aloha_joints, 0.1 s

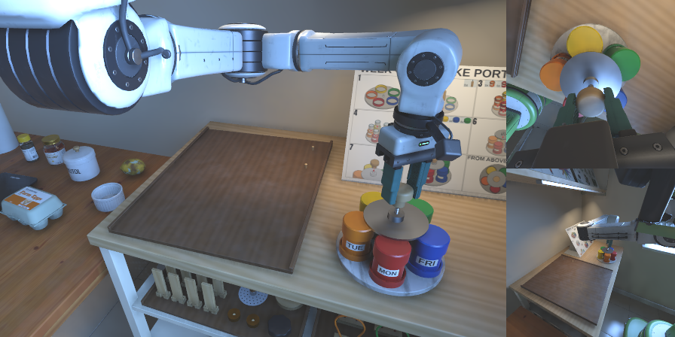R joints -1 76 88 103 -77 -95 -137, 598 -347 155, 0 0 -100, 59 -81 0, 38. Torso joints 506. Base. Camera 51 -287 531, 79 31 -54, 33 -94 -5
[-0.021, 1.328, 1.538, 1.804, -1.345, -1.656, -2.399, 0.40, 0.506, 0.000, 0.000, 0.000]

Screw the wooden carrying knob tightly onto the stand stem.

[-0.022, 1.330, 1.558, 1.800, -1.341, -1.635, -2.398, 0.00, 0.506, 0.000, 0.000, 0.000]
